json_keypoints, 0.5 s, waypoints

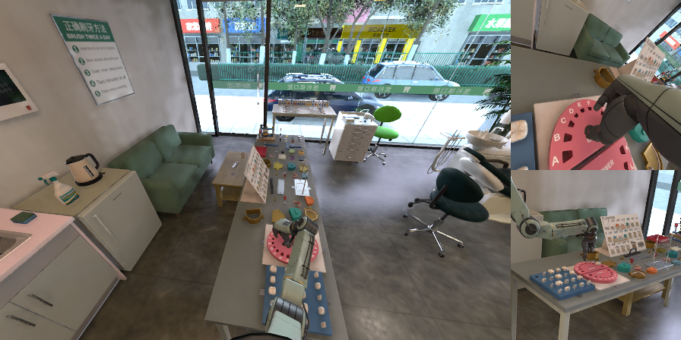R 675 -80 76, 1 -1 -100, 75 66 0, 23, tips 19 27 148, 20 85 150, 8 52 89, -14 48 80. Base. Head 5 36. Camera 117 7 939, 81 7 -59, 8 -100 0
{"arm": {"points": [674.5, -79.6, 195.9, 659.4, -94.4, 75.9, 691.4, -66.2, 76.0], "thumb": [19.5, 26.9, 148.2], "index": [20.0, 85.2, 150.2], "middle": [7.7, 52.2, 89.0], "ring": [-13.7, 48.1, 79.6]}, "base": [0.0, 0.0, 0.000], "head": [0.085, 0.626]}

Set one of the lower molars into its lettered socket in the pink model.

{"arm": {"points": [540.7, -52.6, 188.8, 535.6, -73.6, 68.8, 546.6, -32.1, 68.8], "thumb": [19.7, 27.0, 148.2], "index": [20.1, 84.5, 150.0], "middle": [7.4, 52.4, 89.6], "ring": [-13.7, 48.0, 79.8]}, "base": [-0.1, 0.0, 0.000]}
